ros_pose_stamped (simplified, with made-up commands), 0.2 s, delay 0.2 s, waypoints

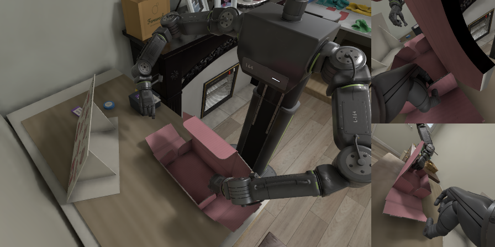R 456 -272 140, 13 24 -96, 46 84 27, 19, tips 13 17 90, 14 62 90, 5 37 61, -8 34 55, -18 33 49. L 447 122 49, -22 7 -97, -1 100 7, 0, tips 15 -29 90, 17 -41 89, 5 -37 52, -9 -36 47, -18 -35 43. Base. Camera 824 305 824, -48 -48 -73, -73 69 2
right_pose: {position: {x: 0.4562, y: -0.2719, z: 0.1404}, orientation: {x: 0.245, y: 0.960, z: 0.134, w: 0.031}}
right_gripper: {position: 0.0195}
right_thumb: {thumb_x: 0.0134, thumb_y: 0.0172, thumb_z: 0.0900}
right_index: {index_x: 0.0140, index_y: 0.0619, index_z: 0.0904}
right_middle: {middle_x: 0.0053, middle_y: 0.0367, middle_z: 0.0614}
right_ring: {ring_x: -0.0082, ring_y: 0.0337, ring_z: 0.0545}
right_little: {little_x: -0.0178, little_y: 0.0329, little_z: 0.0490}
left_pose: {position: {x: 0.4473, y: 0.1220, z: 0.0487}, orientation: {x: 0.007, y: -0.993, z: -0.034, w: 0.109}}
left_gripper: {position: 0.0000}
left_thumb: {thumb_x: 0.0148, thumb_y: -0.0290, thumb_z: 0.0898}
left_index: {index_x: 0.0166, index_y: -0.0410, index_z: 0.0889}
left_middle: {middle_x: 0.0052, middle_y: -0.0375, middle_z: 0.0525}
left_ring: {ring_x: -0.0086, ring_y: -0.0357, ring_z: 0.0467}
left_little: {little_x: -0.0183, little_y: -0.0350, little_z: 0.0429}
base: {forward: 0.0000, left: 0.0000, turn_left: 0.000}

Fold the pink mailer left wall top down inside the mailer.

right_pose: {position: {x: 0.4472, y: -0.2871, z: 0.1210}, orientation: {x: 0.271, y: 0.957, z: 0.102, w: 0.028}}
right_gripper: {position: 0.0227}
right_thumb: {thumb_x: 0.0135, thumb_y: 0.0146, thumb_z: 0.0896}
right_index: {index_x: 0.0130, index_y: 0.0639, index_z: 0.0914}
right_middle: {middle_x: 0.0046, middle_y: 0.0367, middle_z: 0.0621}
right_ring: {ring_x: -0.0082, ring_y: 0.0337, ring_z: 0.0560}
right_little: {little_x: -0.0178, little_y: 0.0329, little_z: 0.0500}
left_pose: {position: {x: 0.4479, y: 0.1237, z: 0.0420}, orientation: {x: 0.004, y: -0.993, z: -0.031, w: 0.110}}
left_gripper: {position: 0.0005}
left_thumb: {thumb_x: 0.0168, thumb_y: -0.0461, thumb_z: 0.0810}
left_index: {index_x: 0.0197, index_y: -0.0285, index_z: 0.0810}
left_middle: {middle_x: 0.0051, middle_y: -0.0375, middle_z: 0.0524}
left_ring: {ring_x: -0.0080, ring_y: -0.0344, ring_z: 0.0480}
left_little: {little_x: -0.0178, little_y: -0.0340, little_z: 0.0437}
